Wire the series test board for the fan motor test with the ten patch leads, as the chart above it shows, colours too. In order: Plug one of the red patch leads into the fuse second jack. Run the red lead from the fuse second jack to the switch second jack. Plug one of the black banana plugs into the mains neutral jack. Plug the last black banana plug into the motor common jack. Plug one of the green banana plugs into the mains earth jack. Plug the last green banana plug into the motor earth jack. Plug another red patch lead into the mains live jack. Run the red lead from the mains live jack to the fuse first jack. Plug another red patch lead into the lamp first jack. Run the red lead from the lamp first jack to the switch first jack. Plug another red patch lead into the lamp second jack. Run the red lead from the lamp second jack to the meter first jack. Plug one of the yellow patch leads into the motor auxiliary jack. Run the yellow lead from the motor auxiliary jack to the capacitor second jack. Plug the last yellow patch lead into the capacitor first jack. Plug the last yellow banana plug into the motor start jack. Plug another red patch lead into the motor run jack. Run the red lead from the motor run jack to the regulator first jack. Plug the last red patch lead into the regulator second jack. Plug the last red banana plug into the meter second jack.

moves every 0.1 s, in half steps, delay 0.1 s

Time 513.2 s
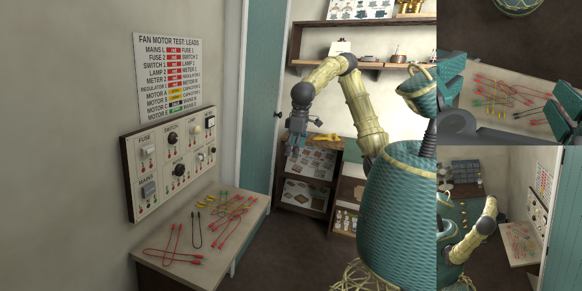C520 R580594492500600500452500412112e655514582

hold
R485512475498488496485e445522506
R470526447495476490461e399532496
R450542425495466485500e377526467
R444546411494458483460e368524442
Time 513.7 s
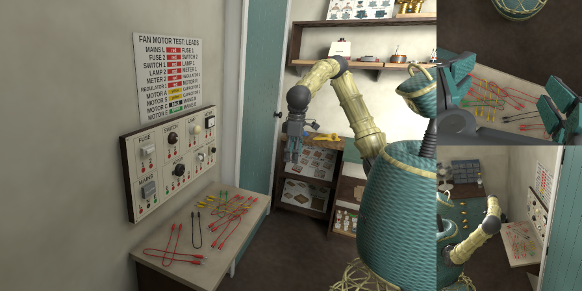C520 R575598485505600499463501407083e645517582

R439548407495456482479e366530429
R432552411497456483480e369536423
R423554422497458486500e377544423
R417552427497460489491e386548423
R410550435500462492500e396552421
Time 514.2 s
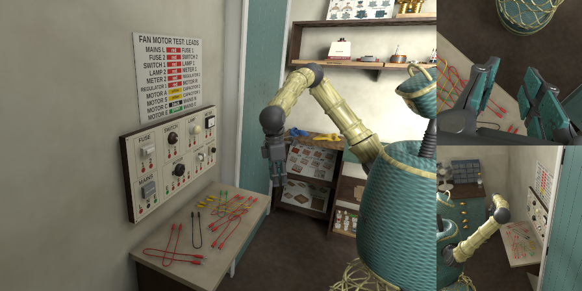C520 R556611462521598501503500400035e609525562

R402550444500464494496e406556422
R400550452500464497500e416560426
R397548458501466499500e423560427
R394548461501468499500e430560426
R394550464500468500500e437562427
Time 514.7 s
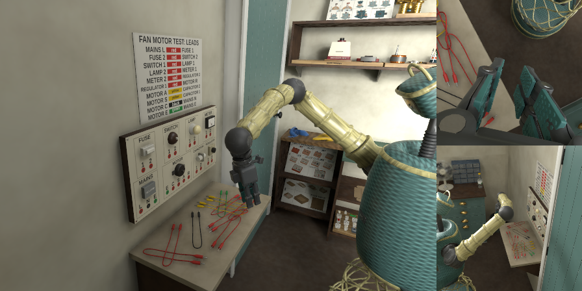C520 R532623449525597508533500406027e584541541

R393548468500468503500e444564428
R392546469500470503500e450566425
R392546469500470503500e454566421
R390550471500470503500e458568416
R390550471500470503500e462574412
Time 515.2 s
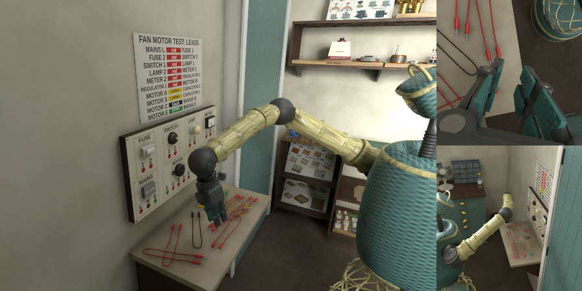C520 R500637439522596516561499421027e568560520

R392552472500470503500e466580405
R394556472500470503500e472588399
R397558472500472503500e480596390
R413564476502476504500e487598397
R427568481502480504500
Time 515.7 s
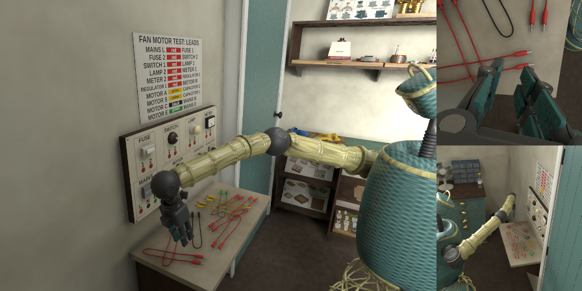C520 R472653432517596520580498440027e560584493

R450568489502486504500
R476564494
R493546499
R499518501
R500502500501498501500
